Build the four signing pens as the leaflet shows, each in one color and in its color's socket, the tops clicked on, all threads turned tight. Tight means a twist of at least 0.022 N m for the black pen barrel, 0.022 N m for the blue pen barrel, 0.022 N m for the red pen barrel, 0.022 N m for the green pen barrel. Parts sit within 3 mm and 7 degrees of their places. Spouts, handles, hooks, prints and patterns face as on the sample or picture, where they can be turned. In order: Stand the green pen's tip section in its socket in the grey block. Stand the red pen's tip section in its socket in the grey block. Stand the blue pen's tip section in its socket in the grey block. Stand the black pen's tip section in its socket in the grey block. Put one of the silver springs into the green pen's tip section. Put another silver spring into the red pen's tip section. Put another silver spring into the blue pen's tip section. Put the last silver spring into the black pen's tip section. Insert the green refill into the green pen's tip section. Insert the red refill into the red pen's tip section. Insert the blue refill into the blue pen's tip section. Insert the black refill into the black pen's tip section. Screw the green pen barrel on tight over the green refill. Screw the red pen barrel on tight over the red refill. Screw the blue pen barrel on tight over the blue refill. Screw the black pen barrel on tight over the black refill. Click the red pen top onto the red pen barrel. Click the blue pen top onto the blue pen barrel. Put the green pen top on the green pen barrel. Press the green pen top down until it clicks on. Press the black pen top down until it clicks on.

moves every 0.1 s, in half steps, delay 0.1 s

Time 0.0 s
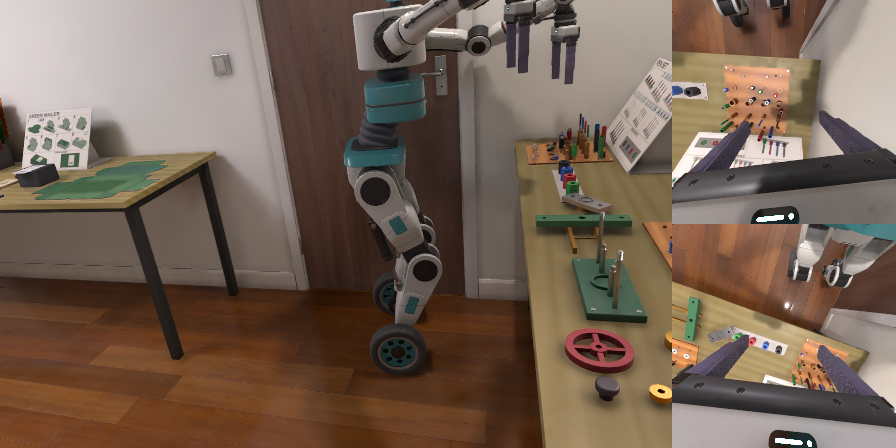C523 R623552608500600500511500599128e579495549 L687576678500600500511500599128e627536714

hold
B497500499
B489500495
B477500489
B465501484
B455501479
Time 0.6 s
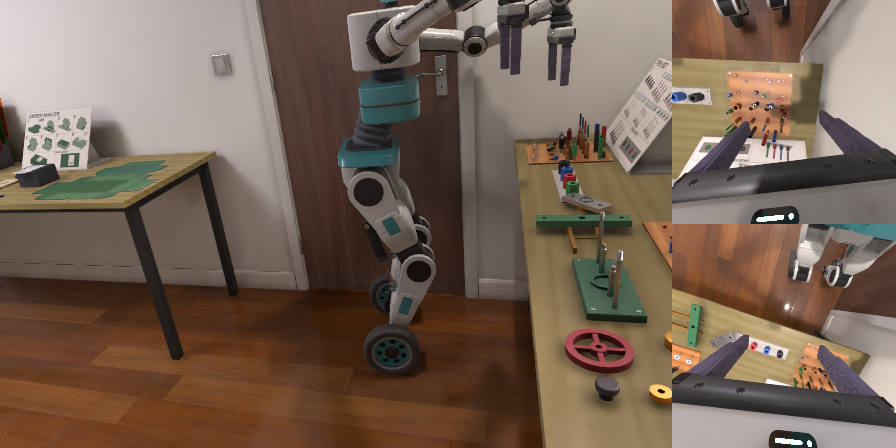C523 R613552606500600500514500599128e566495548 L678576675500600500514500599128e619536712

L498498498 B448501475
B442501473
R498500498 B437502471
B435502470
B435502469
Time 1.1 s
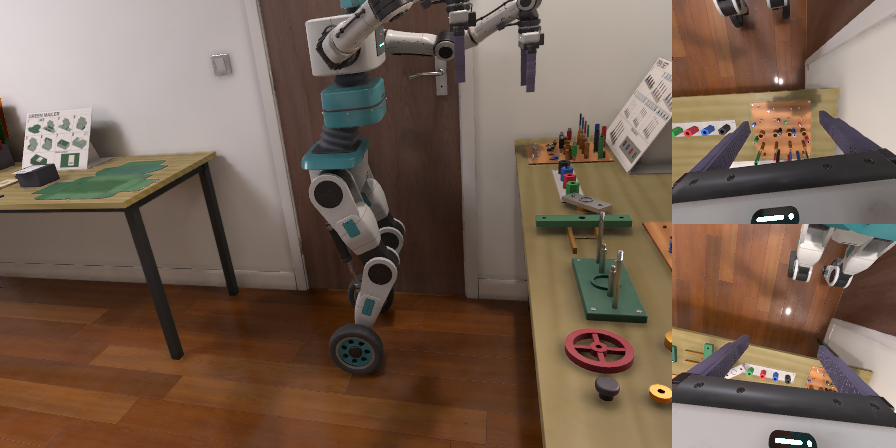C523 R573552604500600500525500597128e521495551 L646576665500600500525500597128e591536708

B437502470
B441502472
B447501475
B455501479
B464500483
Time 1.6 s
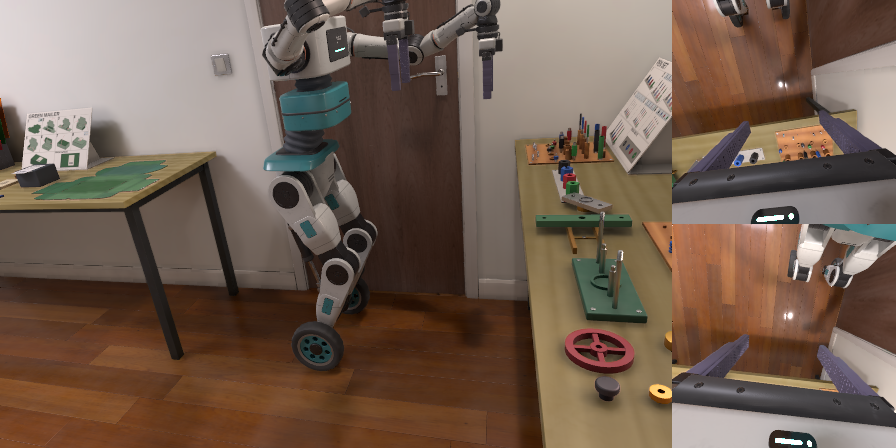C523 R538552605500600500534500594128e484495556 L616575659500600500534500594128e568536707

R504500501 L502502502 B474500487
B485500493
B497500496
B507500492
B515500481
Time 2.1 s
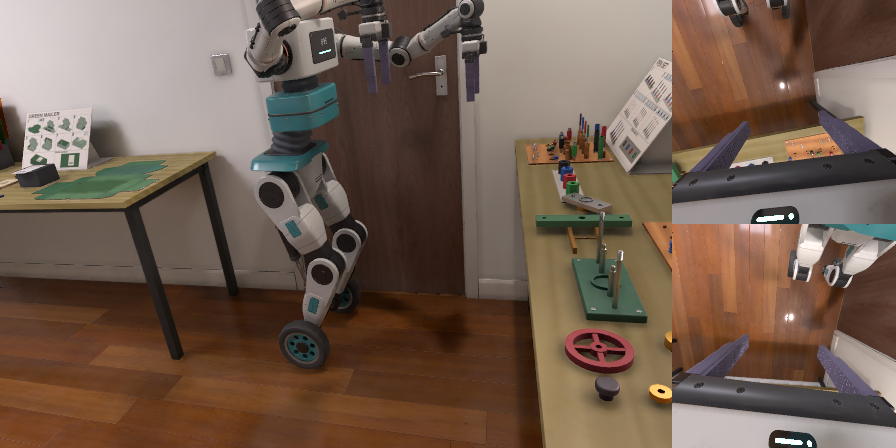C523 R527551605500600500538500593128e468495560 L607576656500600500537500593128e559536706

B522500469
R499502496 L499500496 B530499458
R499502496 B537498448
B542497440
B547497433
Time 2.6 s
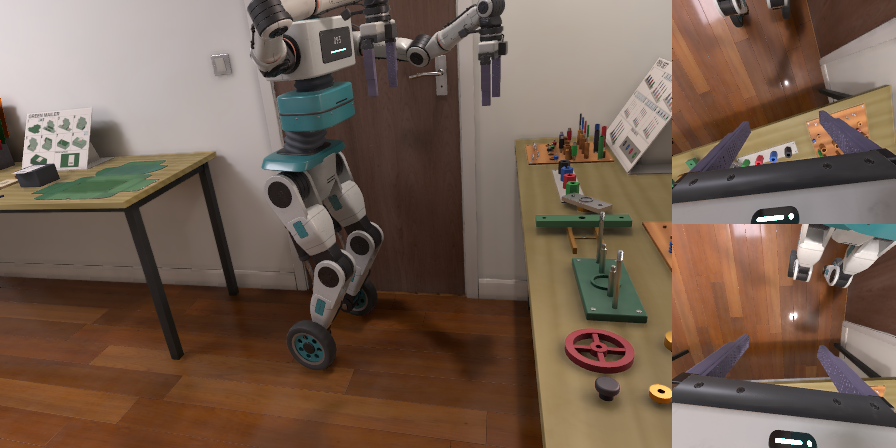C523 R527552589500600500551500586128e463495554 L614576627500600500550500586128e571536688

L500500498 B551497428
R500500500 B553496425
B554496423
B555496423
B554496425
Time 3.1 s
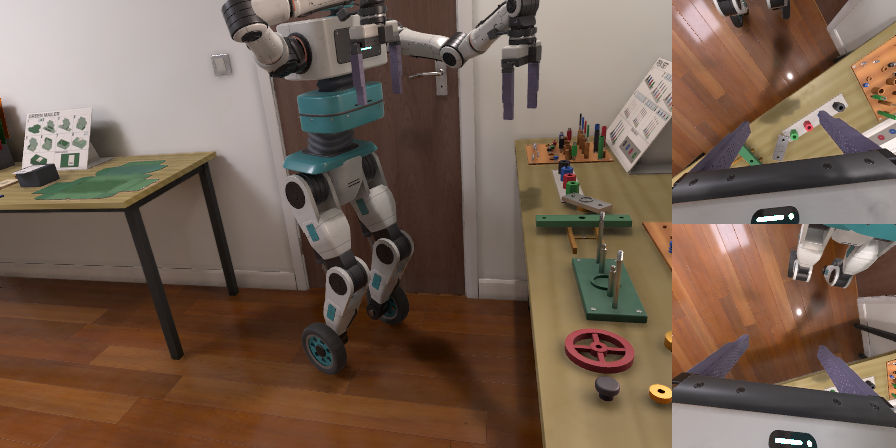C523 R520552556500600500575500566128e447495541 L614576565500600500575500567128e593536632

L500500500 B551496429
B547497434
B542498441
B536498449
B529499459
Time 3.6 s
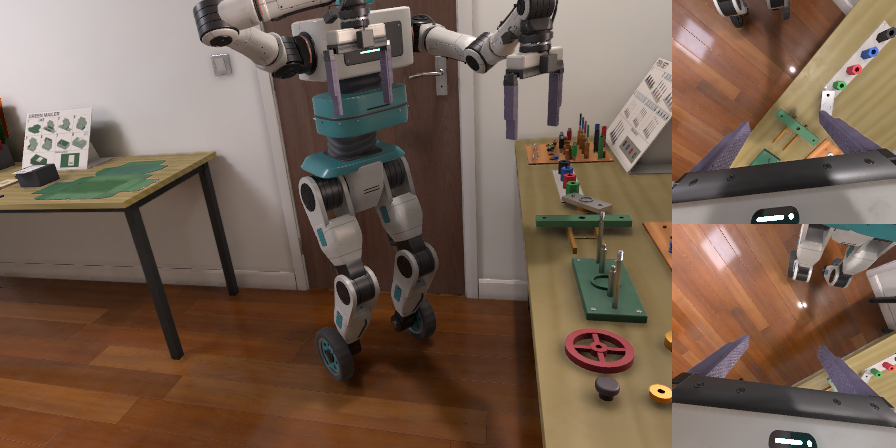C523 R509552534500600500588500548128e435495537 L603576522500600500588500548128e597536596

L500498502 B521499469
B514500480
R502498502 L503500504 B506500491
hold
hold
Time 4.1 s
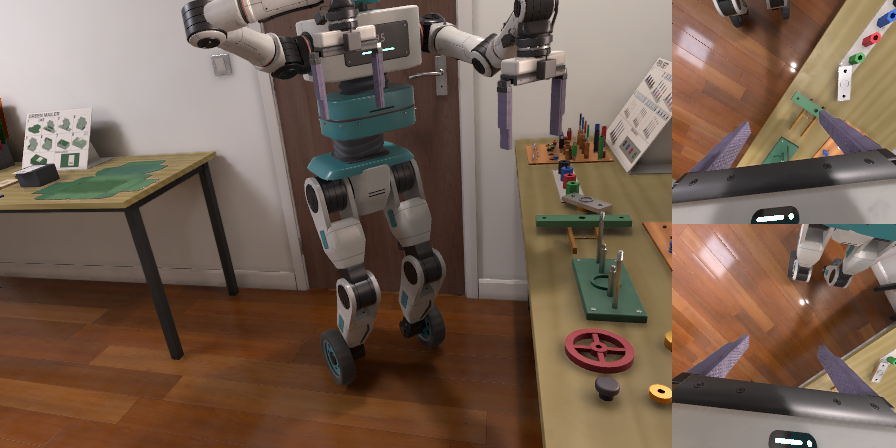C523 R503552526500600500591500540128e429495535 L596576507500600500591500541128e596536577

hold
hold
hold
hold
L510498512500498500460e530500511
L522500529500494500460e562504525
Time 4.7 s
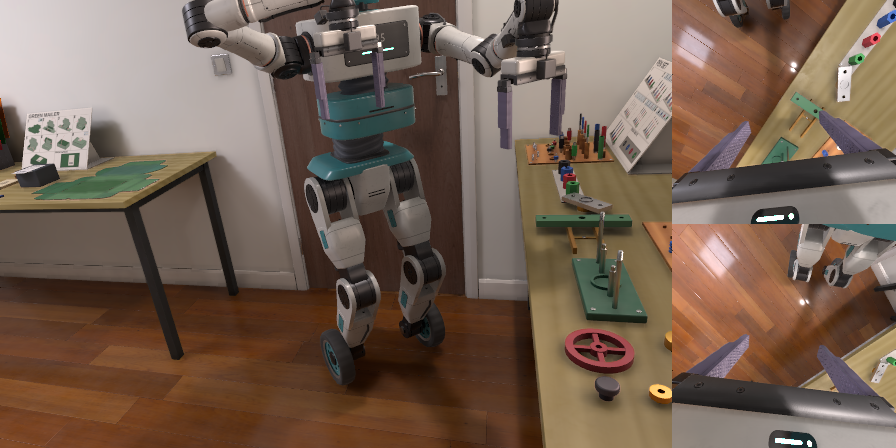C523 R503551527500600500591500541128e429495535 L596576508500600500591500541128e599536578

L538500552500490500460e592506544
L550502574500488502500e607510562
L559504587502488502460e605508574
L559502591502486502460e594504578
L559500591502484502460e585498584
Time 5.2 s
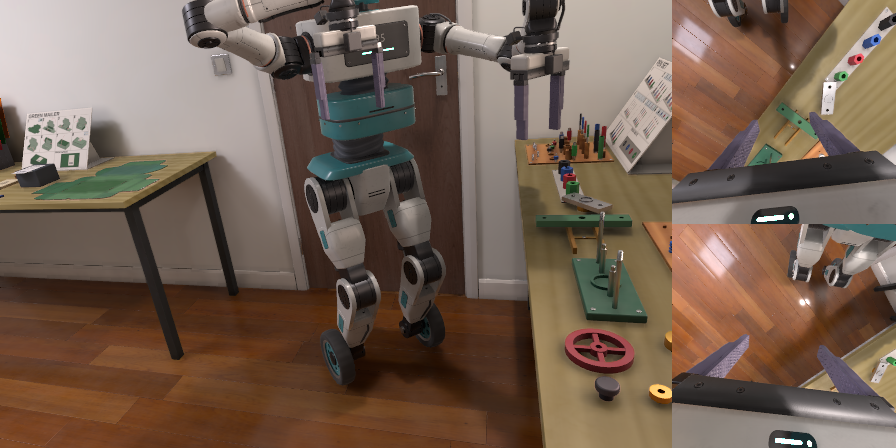C523 R503552527500600500591500541128e429495535 L607576523501600499587500549087e620538591

L561500590502484502460e580486589
L563500590502486502476e575472596
L563500590502486502500e567460599
L561500588500486502500e558456605
L561500588500484502500e543468600
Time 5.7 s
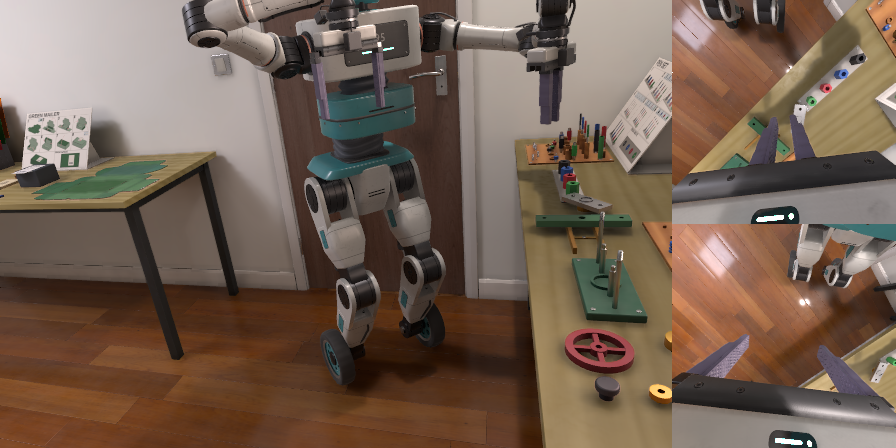C523 R503551527500600500591500541128e429495535 L623576548501600500580500560023e641533616

L561498588502484502500e530484596
L561500588502486500500e522488596
L561502588502486500500
L561502586502486500500
L561502586500486500500
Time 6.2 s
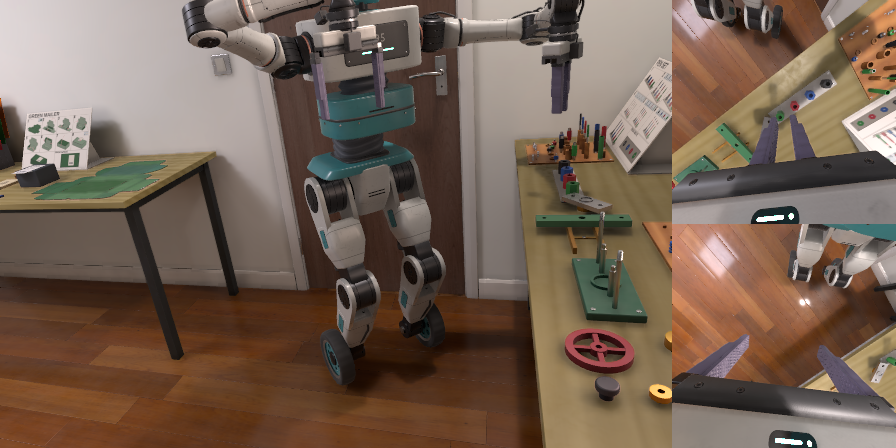C523 R503552527500600500591500541128e429495535 L640577572500600500570500571023e649528644

L559504589500486500500
L559506589502486500500
L561510586502484500500
L560512584500484502500
L561516586500486500500
